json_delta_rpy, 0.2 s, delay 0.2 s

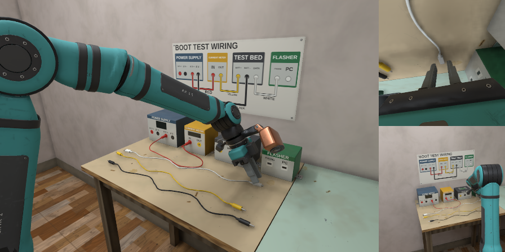R 705 -327 31, 5 -51 -86, 100 10 0, 26. Camera 56 -534 439, 76 56 -33, 58 -81 -3

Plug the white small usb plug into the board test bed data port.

{}
